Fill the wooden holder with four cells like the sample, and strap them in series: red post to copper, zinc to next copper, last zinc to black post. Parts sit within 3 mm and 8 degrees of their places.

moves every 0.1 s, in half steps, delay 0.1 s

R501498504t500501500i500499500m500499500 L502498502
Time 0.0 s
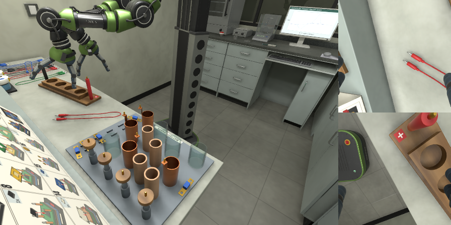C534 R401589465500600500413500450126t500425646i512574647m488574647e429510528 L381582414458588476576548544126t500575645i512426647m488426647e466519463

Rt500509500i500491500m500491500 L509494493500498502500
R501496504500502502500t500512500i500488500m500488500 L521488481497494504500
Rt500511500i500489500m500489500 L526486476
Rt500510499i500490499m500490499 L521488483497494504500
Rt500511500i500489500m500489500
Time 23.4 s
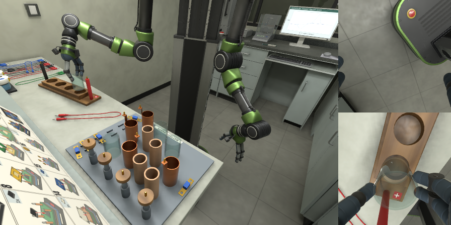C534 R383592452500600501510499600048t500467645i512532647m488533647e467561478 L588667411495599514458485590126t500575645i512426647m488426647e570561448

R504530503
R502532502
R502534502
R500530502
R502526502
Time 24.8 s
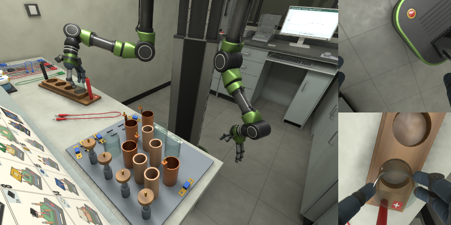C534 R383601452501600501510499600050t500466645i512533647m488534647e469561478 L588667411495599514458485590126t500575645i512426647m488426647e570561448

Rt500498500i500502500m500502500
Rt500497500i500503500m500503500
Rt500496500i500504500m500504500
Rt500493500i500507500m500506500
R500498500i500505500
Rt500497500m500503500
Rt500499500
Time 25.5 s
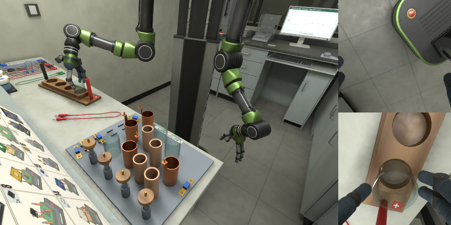C534 R384602452501600501510499600063t500459645i512539647m488539647e469561478 L588667411495599514458485590126t500575645i512426647m488426647e570561448

R500498500
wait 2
R502480500
R502460498500498500500t500504500i500497500m500496500
R510428487500496500500m500497500
R523408473500492500500t500503500i500497500m500497500
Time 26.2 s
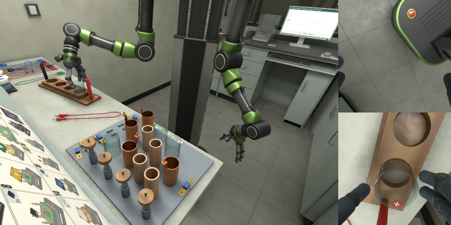C534 R384598451501600501509498600062t500460645i512539647m488539647e468561478 L588667411495599514458485590126t500575645i512426647m488426647e570561448

R545402449500484500500t500504500i500497500m500497500
R565412428500478500500t500501500i500499500m500499500
R580434406500470498500
R590456395498468498500t500499500
R593472388498466498500
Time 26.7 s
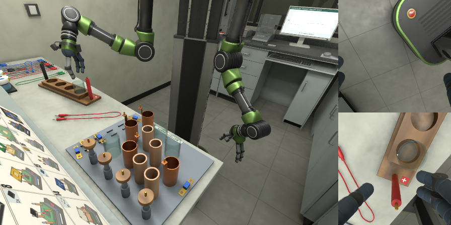C534 R393582439500600502496498600056t500463645i512536647m488537647e468561477 L588667411495599514458485590126t500575645i512426647m488426647e570561448

R596484386498466500500
R596488384498464500500
R596490384498464498500
R596490384498464498500
R596490384496466497500
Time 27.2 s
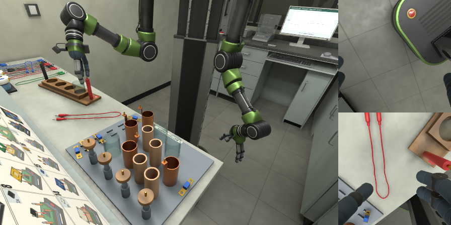C534 R410578418500600502475498597057t500463645i512536647m488537647e469561477 L588667411495599514458485590126t500575645i512426647m488426647e570561448

R596490384496466499500
R596492384496466499500
R596492384498464500500
R596490382498464498500
R598490382498464498500
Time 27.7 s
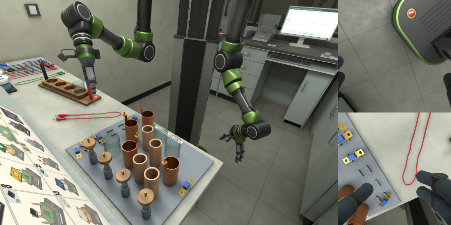C534 R429577395499600501453499588057t500463645i512536647m488537647e466561472 L588667411495599514458485590126t500575645i512426647m488426647e570561448

R598490384498466498500
R596490384498466498500
R596490384498464500500
R596490384498464500500
R596490384498464500500
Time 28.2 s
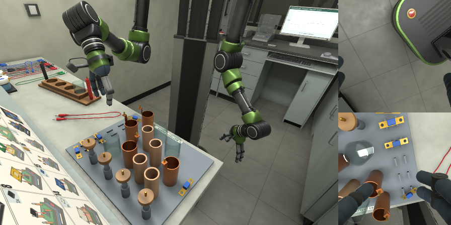C534 R449575369500600501431499573057t500463645i512536647m488537647e462557452 L588667411495599514458485590126t500575645i512426647m488426647e570561448

R596496384498466498500
R593504388498466498500
R583524402496470499500
R566542422496476499500
R543552450498484500500
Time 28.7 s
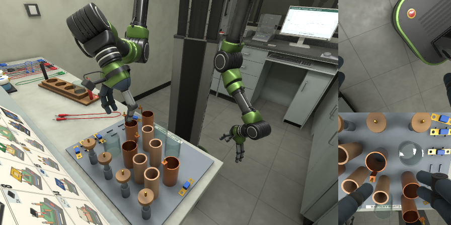C534 R466575349500600501417499556057t500463645i512536647m488536647e464552437 L588667411495599514458485590126t500575645i512426647m488426647e570561448

R522550475
R510534491
hold
hold
hold
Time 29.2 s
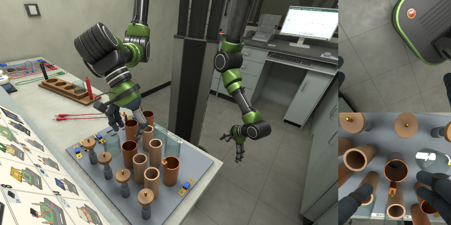C534 R472584342500600501414499550057t500463645i512536647m488537647e466550434 L588667411495599514458485590126t500575645i512426647m488426647e570561448

hold
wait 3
R497498504
hold
hold
R499500504
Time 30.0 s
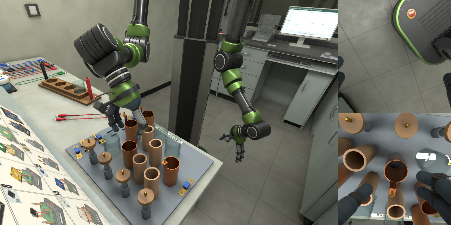C534 R471584342500600500414500550057t500463645i512536647m488537647e466550434 L588667411495599514458485590126t500575645i512426647m488426647e570561448

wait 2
R500510502
R499522504
R499544504
R499560504
R499568504
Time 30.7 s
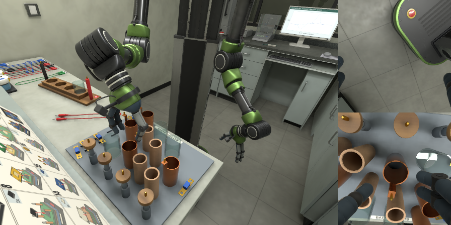C534 R471588342500600500414500550057t500463645i512536647m488537647e466551435 L588667411495599514458485590126t500575645i512426647m488426647e570561448

R499564504t500504500i500496500m500496500
R500550502t500505500i500495500m500495500
R500536502t500505500i500495500m500495500
R500520502t500505500i500495500m500495500
Rt500505500i500495500m500495500
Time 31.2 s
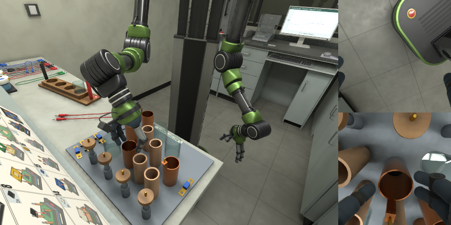C534 R471599342500600501414500550049t500467645i512533647m488533647e466551436 L588667411495599514458485590126t500575645i512426647m488426647e570561448

Rt500505500i500495500m500494500
Rt500501500i500494500m500499500
R502500502t500504499i500496499m500496499
Rt500510497i500493498m500493498
R502490502t500515496i500491497m500489497
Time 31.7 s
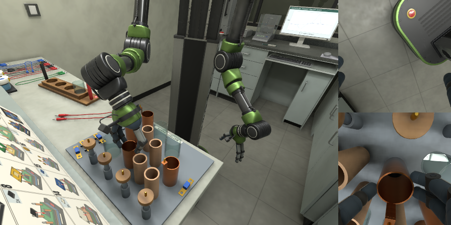C534 R471600342500600500414500550042t500470645i512528647m488529647e466551437 L588667411495599514458485590126t500575645i512426647m488426647e570561448

R500472502t500514496
R497442504i500490498
R495406505498502500500
R487384518498506500500
R471376538496512499500
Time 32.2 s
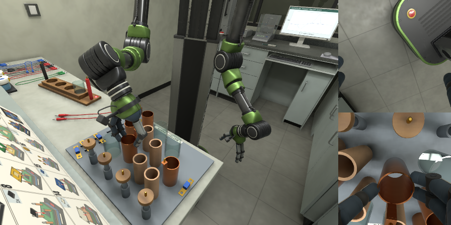C534 R471591343500600500414500551040t500471645i512529647m488529647e466551436 L588667411495599514458485590126t500575645i512426647m488426647e570561448

R451390565496518499500
R431412588496526499500
R418436604496530499500
R410456613496534499500
R408470617496536501500
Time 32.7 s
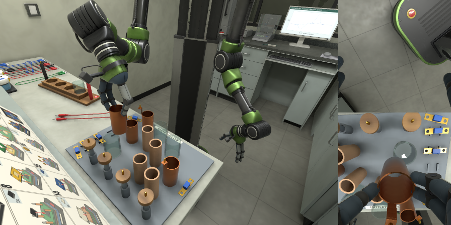C534 R460572356500600496422502563040t500472645i512529647m488529647e463554443 L588667411495599514458485590126t500575645i512426647m488426647e570561448

R408480619496538501500
R407484621496538501500
R407486621498538502500
R407486621498536502500
R406484618498536502500
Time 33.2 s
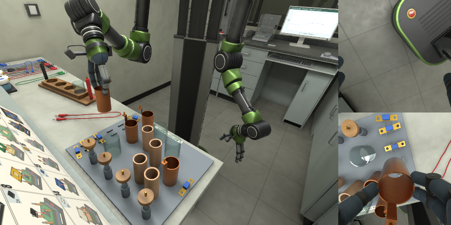C534 R442568379499600493441505580040t500472645i512529647m488529647e463559461 L588667411495599514458485590126t500575645i512426647m488426647e570561448

R406484618500536502500
R406484618500538502500
R407486621500538502500
R407486621502538502500
R407486621502536502500
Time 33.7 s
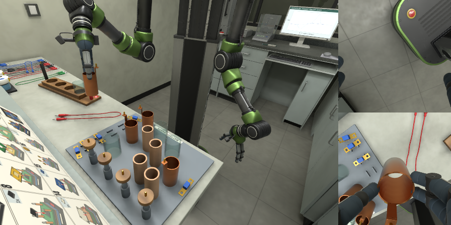C534 R423565402496600492462506592040t500472645i512529647m488529647e466561473 L588667411495599514458485590126t500575645i512426647m488426647e570561448

R406484618502538502500
R406484618504536503500
R406484618504538501500
R405488620504538499500
R405490620504538499500
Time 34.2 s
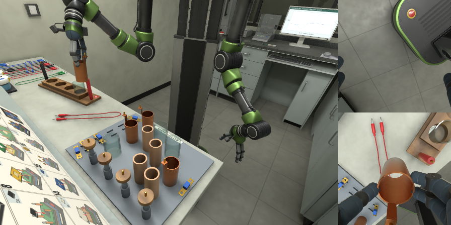C534 R403562428494600495489504599040t500472645i512529647m488529647e465561476 L588667411495599514458485590126t500575645i512426647m488426647e570561448

R406502618507536497500
R408518615507536495500
R419542598507530493500
R439564577506524491500
R459572550505516493500
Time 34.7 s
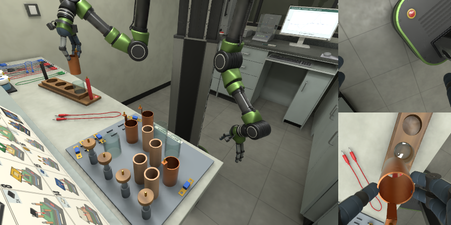C534 R387565447497600499510501599040t500472645i512529647m488529647e460561476 L588667411495599514458485590126t500575645i512426647m488426647e570561448

R479566529
R492548513502504498500
R499528504
hold
hold
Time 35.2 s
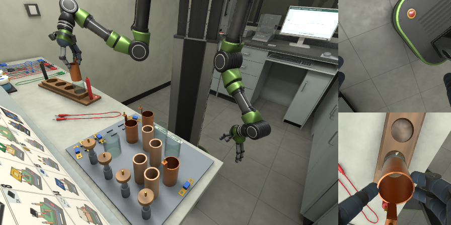C534 R383576452500600501516499599040t500472645i512529647m488529647e461561477 L588667411495599514458485590126t500575645i512426647m488426647e570561448

Rt500512497i500489497m500489497
hold
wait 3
R504496501
hold
hold
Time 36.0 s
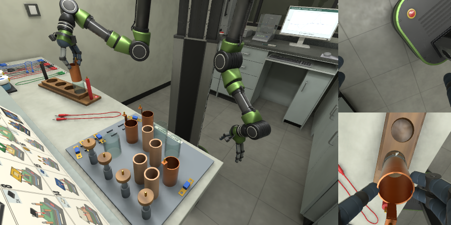C534 R384576452500600501516499599040t500471645i512528647m488529646e462561477 L588667411495599514458485590126t500575645i512426647m488426647e570561448

hold
R502506500
R502516500502502498500
R502528500
R502538500
R502550500
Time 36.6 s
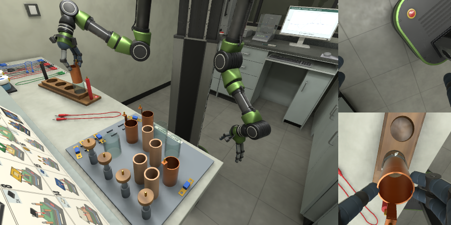C534 R384579452501600502517498599040t500471645i512528647m488529646e463561477 L588667411495599514458485590126t500575645i512426647m488426647e570561448

R502562500
R502568500
R502570502
R502558502
R504546503
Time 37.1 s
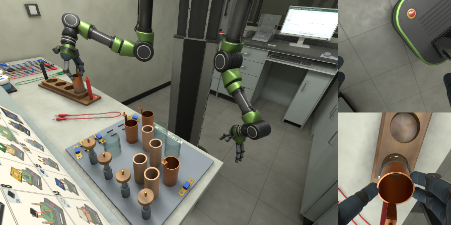C534 R384593452501600502517498599040t500471645i512528647m488529646e468561478 L588667411495599514458485590126t500575645i512426647m488426647e570561448

R502526502
hold
hold
hold
R502502500t500509498i500492498m500492498
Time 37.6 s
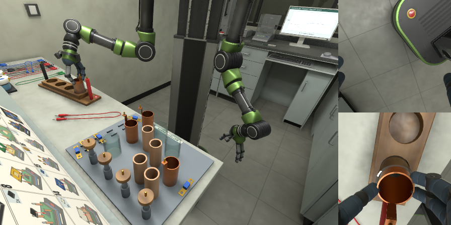C534 R384597452501600502517498599040t500471645i512528646m488529646e469561478 L588667411495599514458485590126t500575645i512426647m488426647e570561448

Rt500503500i500497500m500497500
Rt500499500i500501500m500501500
Rt500498500i500502500m500502500
Rt500497499i500504500m500504499
Rt500496500i500505501m500504500
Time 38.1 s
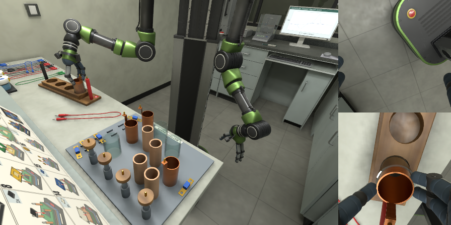C534 R384597452501600502517498599044t500469645i512530646m488530647e469561478 L588667411495599514458485590126t500575645i512426647m488426647e570561448

R500500502t500494500i500506500m500506500
Ri500505500
Rm500503500
R502490500
R502472500
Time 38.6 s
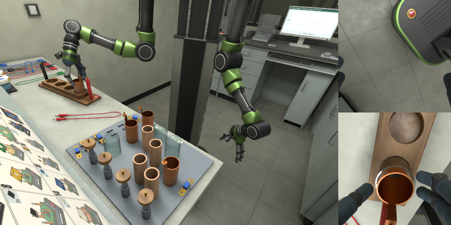C534 R384597452501600502517498599056t500463645i512536646m488536646e469561478 L588667411495599514458485590126t500575645i512426647m488426647e570561448

R505444497t500501500i500499500m500499500
R512414490500496500500t500506500i500496500m500496500
R531402473500490500500t500501500i500499500m500499500
R553406448500480500500t500506499i500495499m500495499
R577428426498472500500t500500501i500498500m500498500
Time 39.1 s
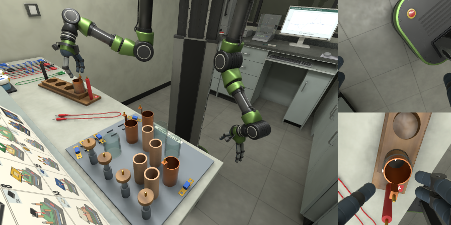C534 R386584449500600502514498599052t500466645i512535646m488534647e467561478 L588667411495599514458485590126t500575645i512426647m488426647e570561448

R594452410498466498500t500505500i500497500m500496500
R603474401498464498500t500499501i500500501m500500501
R608490398498462498500
R610500397498462500500m500501500
R610506397498460500500
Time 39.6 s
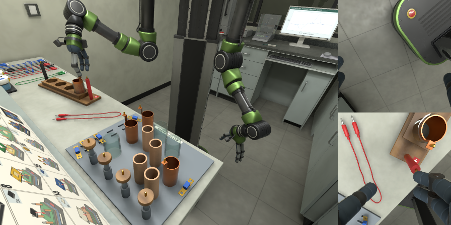C534 R404576431500600502491498600048t500467646i512533647m488532647e471561478 L588667411495599514458485590126t500575645i512426647m488426647e570561448

R609508394498460500500
R609508394498460498500
R609508394498460498500
R609508394498460498500
R609508394496460497500
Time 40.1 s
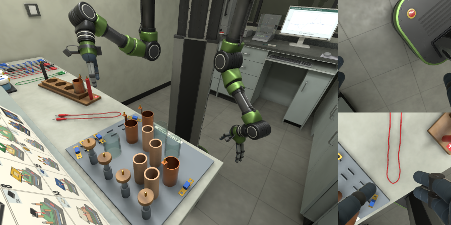C534 R426578410500600502464498593049t500467646i512533647m488532646e473561480 L588667411495599514458485590126t500575645i512426647m488426647e570561448

R609510394496460497500
R609508394496462497500
R609508394498462500500
R609508392498460500500
R609508392498460500500
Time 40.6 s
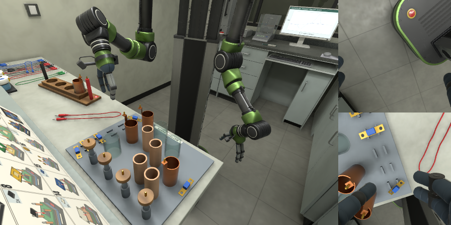C534 R447579389500600502441499581049t500467646i512533647m488532646e468561474 L588667411495599514458485590126t500575645i512426647m488426647e570561448

R609508392498460498500
R609508394498460498500
R609508394498460498500
R611506395496460497500
R609506394496460497500
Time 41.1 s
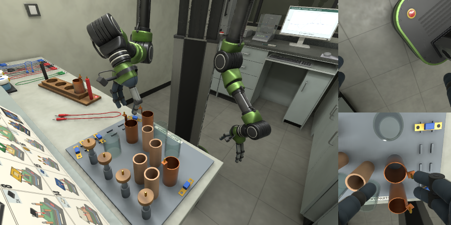C534 R470581365500600501419499559049t500467646i512533647m488532646e467558454 L588667411495599514458485590126t500575645i512426647m488426647e570561448

R609506394498460500500
R601514401498464500500
R592526412498468500500
R570538434498476500500
R543544458498484498500
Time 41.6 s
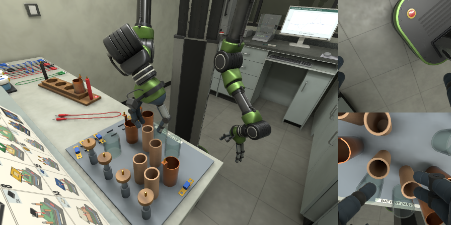C534 R488584347500600501408499540049t500467646i512533647m488532646e471552438 L588667411495599514458485590126t500575645i512426647m488426647e570561448

R521536481
R507524495
hold
hold
hold
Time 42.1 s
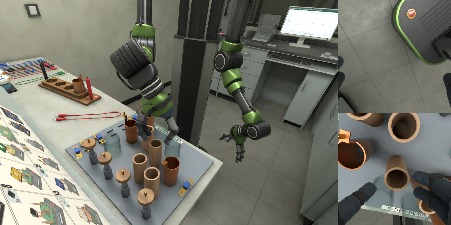C534 R492590343500600500406500535049t500467646i512533647m488532646e472550434 L588667411495599514458485590126t500575645i512426647m488426647e570561448

R500498502
hold
hold
R497498504
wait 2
R498512502
R496526501t500505500i500495500m500496500
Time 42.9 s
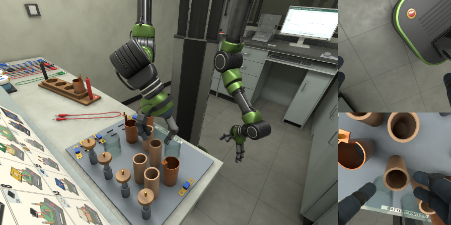C534 R492590343500600500406500535049t500467646i512533647m488532646e472550434 L588667411495599514458485590126t500575645i512426647m488426647e570561448

R496536501m500495500
R498536502t500505500i500495500
R498526502t500506500i500494500m500495500
R499514504t500506500i500494500m500495500
Rt500506500i500494500m500495500
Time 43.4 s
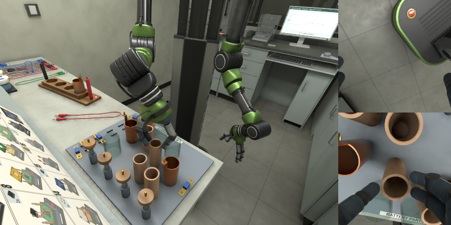C534 R492596343500600501406500535036t500473646i512526647m488527647e472551435 L588667411495599514458485590126t500575645i512426647m488426647e570561448

Rt500502500i500499500m500499500
Rt500506498i500496499m500496499
Rt500511496i500492497m500492498
R500490502t500514495i500489497m500489497
R500472502i500489497
R500440502i500488497m500489497
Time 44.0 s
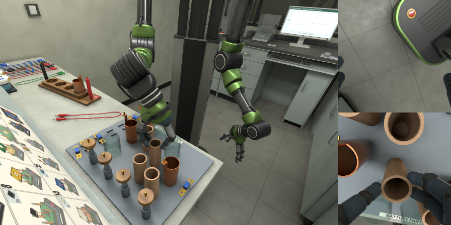C534 R492596343500600501406500535032t500476645i512525647m488526647e472551435 L588667411495599514458485590126t500575645i512426647m488426647e570561448

R500406502
R490380511498504502500
R478368523498508500500
R456376543496518499500
R434396566496528499500
